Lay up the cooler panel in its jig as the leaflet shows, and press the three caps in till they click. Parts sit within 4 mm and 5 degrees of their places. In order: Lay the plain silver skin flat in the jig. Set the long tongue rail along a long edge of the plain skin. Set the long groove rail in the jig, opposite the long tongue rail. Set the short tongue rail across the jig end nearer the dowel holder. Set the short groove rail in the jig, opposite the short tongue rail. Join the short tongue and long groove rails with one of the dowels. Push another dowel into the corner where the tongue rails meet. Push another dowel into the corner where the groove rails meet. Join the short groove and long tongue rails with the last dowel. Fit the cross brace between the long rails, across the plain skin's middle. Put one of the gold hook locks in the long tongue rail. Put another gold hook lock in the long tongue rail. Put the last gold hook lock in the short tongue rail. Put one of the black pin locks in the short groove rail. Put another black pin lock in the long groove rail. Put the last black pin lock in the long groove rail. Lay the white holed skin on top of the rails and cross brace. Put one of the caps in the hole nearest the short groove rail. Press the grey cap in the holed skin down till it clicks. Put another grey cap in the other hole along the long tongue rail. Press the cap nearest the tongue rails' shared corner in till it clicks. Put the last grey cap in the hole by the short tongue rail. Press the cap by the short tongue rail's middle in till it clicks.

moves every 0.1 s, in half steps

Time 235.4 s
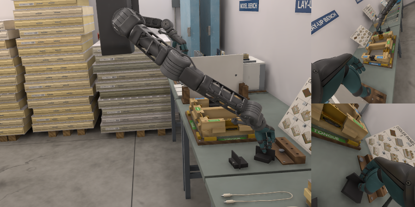C517 R614655554515598487565500576010t515535623i523561625m506561624r490540565e521558554 L539580761499600500425500566053t515487624i523420625m506419626r490460566e439514806

Rt500501501i500498501m500497501r500500501
Ri501499501
Rt500498500i500501500m500501500r500500502
Rt501511496i499494498m500494497r500501498
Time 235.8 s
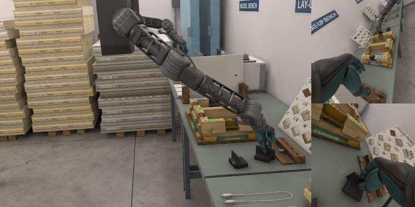C517 R614655554515598487565500576006t515537624i524558625m506558625r490540566e521558554 L539580761499600500425500566053t515487624i523420625m506419626r490460566e439514806

Rt502518493i498491497m499491496r500500497
Rr500500497
R500500500r500500497
Rr500500497
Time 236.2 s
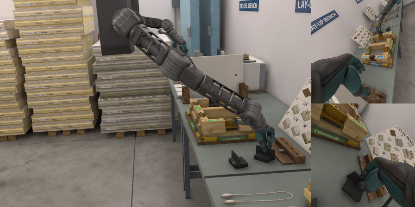C517 R614655554515598487565500576000t516541623i523556625m506556624r490540562e521558554 L539580761499600500425500566053t515487624i523420625m506419626r490460566e439514806

Rr500500497
Rr500501497
hold
R500498500
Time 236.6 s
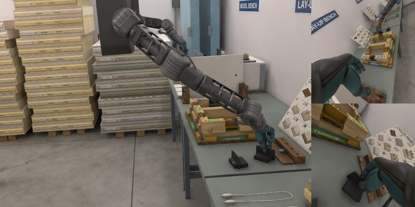C517 R614655554515598487565500576000t516541623i523556625m506556624r490541558e521558554 L539580761499600500425500566053t515487624i523420625m506419626r490460566e439514806

R500490500t501514494r500501498e500486489
R501478497e496478480
R501462497e489470470
R500452500e487464464
